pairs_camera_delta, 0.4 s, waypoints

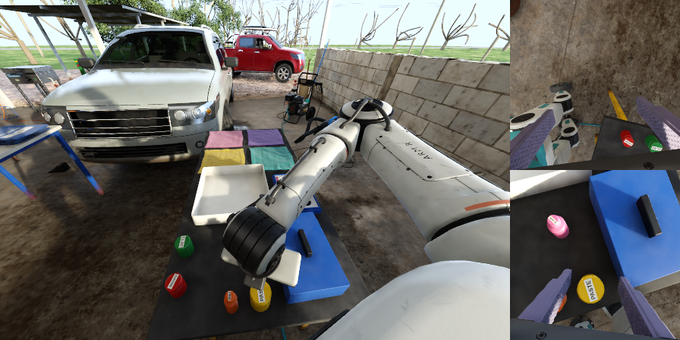R 24 243 411, 10 61 78, 95 19 -27, 74. L -401 201 126, 0 80 60, -48 -53 70, 128. Base. Head -29 37. Camera 574, 0 -80 -61

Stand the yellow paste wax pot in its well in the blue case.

R: position x=-9 y=+42 z=+9 rotation rx=+0.4 ry=+0.0 rz=+0.4 | L: position x=+0 y=+0 z=+0 rotation rx=+0.1 ry=+0.2 rz=+0.0 | base forward=+0 left=+0 turn_left=+0.0 | head pan=+0.1 tilt=+0.1
